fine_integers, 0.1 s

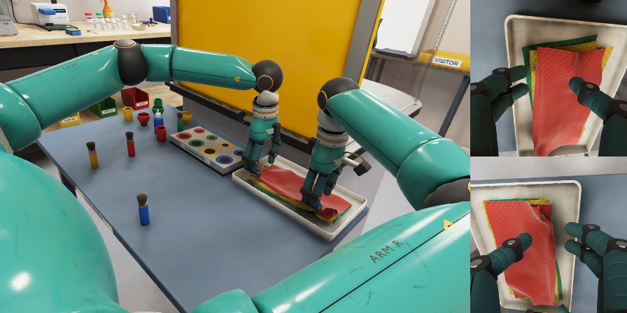R 612 -106 75, 13 -1 -99, -99 1 -13, 38, tips 0 -28 145, 12 27 147, -12 27 147. L 629 71 67, 13 -1 -99, 99 0 13, 47, tips 0 33 145, 12 -32 147, -12 -32 147. Base. Camera 79 -309 470, 65 57 -50, 68 -73 7
61181,-10633,7546,-21421,21727,-1534,3753,0,-2782,14542,1152,2690,14675,-1151,2670,14655,62935,7055,6718,21491,21494,1315,4742,0,3284,14549,1152,-3166,14681,-1151,-3170,14669,0,0,0

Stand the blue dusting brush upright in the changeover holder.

60545,-10658,8842,-21574,21889,-1088,4087,0,-2901,14540,1152,2890,14675,-1151,2788,14653,62299,7022,8014,21663,21672,927,4995,0,3443,14551,1152,-3196,14681,-1152,-3200,14669,0,7,0
